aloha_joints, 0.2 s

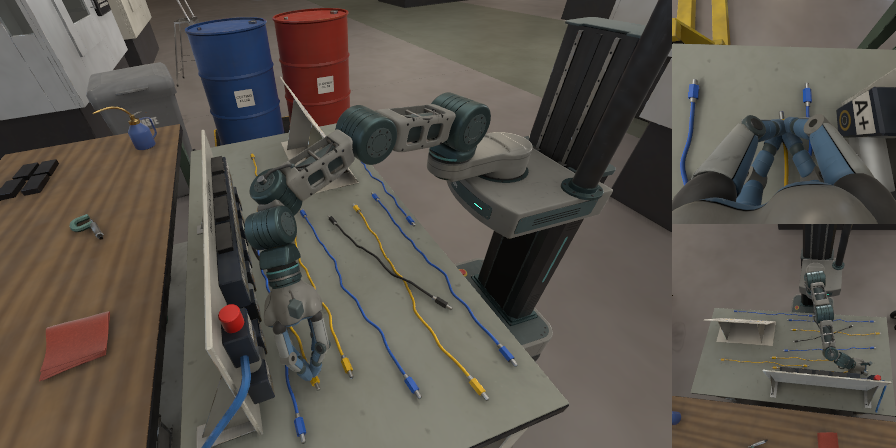R joints -2 -12 73 44 -53 40 100, 691 355 52, -4 63 -78, 74 -51 -44, 0, tips 0 -6 157, 10 0 159, 0 9 158, -14 0 160. Torso joints 583. Base. Camera 693 653 632, -18 -74 -65, -96 28 -6
[-0.042, -0.211, 1.268, 0.767, -0.931, 0.697, 1.742, 0.00, 0.000, -0.006, 0.157, 0.010, 0.000, 0.159, 0.000, 0.009, 0.158, -0.014, 0.000, 0.160, 0.583, 0.000, 0.000, 0.000]

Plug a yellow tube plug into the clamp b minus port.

[-0.051, -0.200, 1.261, 0.758, -0.946, 0.708, 1.759, 0.00, 0.000, 0.020, 0.139, -0.030, 0.000, 0.126, 0.000, -0.028, 0.127, 0.030, 0.000, 0.125, 0.583, 0.000, 0.000, 0.000]
